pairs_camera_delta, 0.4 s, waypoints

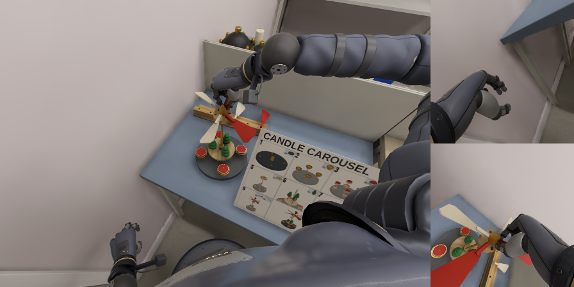R 27 -115 544, 1 44 90, -90 -38 20, 0, tips 16 36 125, 16 55 125, 7 45 63, -10 43 56, -22 42 51. L -281 336 658, -11 36 93, 43 86 -28, 30, tips 15 -24 124, 23 -69 125, 7 -69 125, -10 -40 66, -21 -39 60. Base. Head -21 55. Camera 1419, 0 -57 -82

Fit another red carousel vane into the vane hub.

R: position x=-1 y=-8 z=-11 rotation rx=-0.1 ry=+0.0 rz=+0.0 grip=+1 thumb thumb_x=+1 thumb_y=+8 thumb_z=-2 index index_x=+1 index_y=-8 index_z=-3 middle middle_x=+0 middle_y=+0 middle_z=+0 ring ring_x=+0 ring_y=+0 ring_z=+0 little little_x=+0 little_y=+0 little_z=+0 | L: position x=+0 y=+0 z=+0 thumb thumb_x=+0 thumb_y=+0 thumb_z=+0 index index_x=+0 index_y=+0 index_z=+0 ring ring_x=+0 ring_y=+0 ring_z=+0 little little_x=+0 little_y=+0 little_z=+0 | head pan=+0.2 tilt=+0.0
